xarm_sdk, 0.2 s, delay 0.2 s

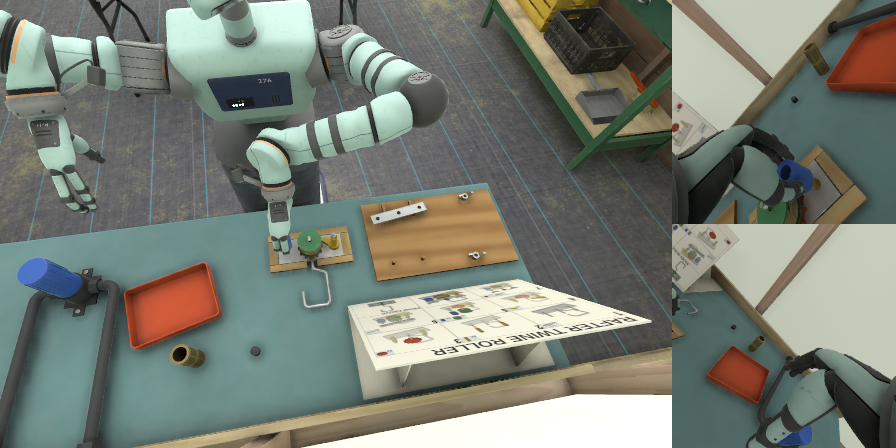R 449 -256 1096, 0 0 -100, 100 0 0, 81, tips 13 -10 103, 18 89 104, 3 90 105. L 507 27 897, 0 0 -100, -100 -1 0, 24, tips 12 -20 104, 20 -55 105, 5 -57 105. Base. Camera 821 86 1545, -46 9 -88, 16 99 2
right.set_servo_cartesian([448.7, -255.9, 1095.8, -179.9, 0.0, 90.0])
right.set_gripper_position(850)
right.move_thumb(12.6, -10.3, 103.3)
right.move_index(17.8, 89.0, 104.3)
right.move_middle(3.4, 89.6, 105.3)
left.set_servo_cartesian([506.7, 27.2, 896.7, 179.9, 0.1, -89.7])
left.set_gripper_position(249)
left.move_thumb(12.2, -20.1, 104.4)
left.move_index(19.6, -55.5, 105.2)
left.move_middle(4.7, -57.3, 105.1)
base.move(0.0, 0.0, 0.0)

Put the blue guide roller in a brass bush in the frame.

right.set_servo_cartesian([449.1, -255.9, 1095.7, -179.9, 0.1, 90.0])
left.set_servo_cartesian([507.1, 27.4, 864.8, 179.9, 0.1, -89.7])
left.set_gripper_position(92)
left.move_thumb(12.8, -33.1, 101.4)
left.move_index(18.8, -49.8, 103.8)
left.move_middle(4.6, -50.8, 102.9)
base.move(0.1, 0.0, 0.0)
